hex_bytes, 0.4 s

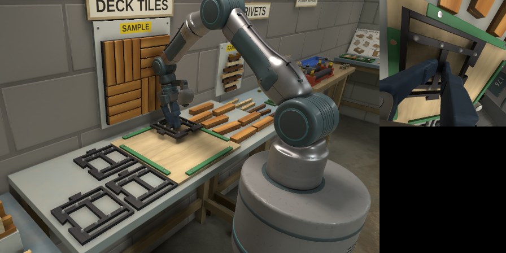R -27 539 1137, 24 95 -21, 71 -32 -63, 13. Base. Camera 582, 2 43 90, 100 -5 0

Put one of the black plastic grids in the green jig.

8287BD860800800800E8E800800800
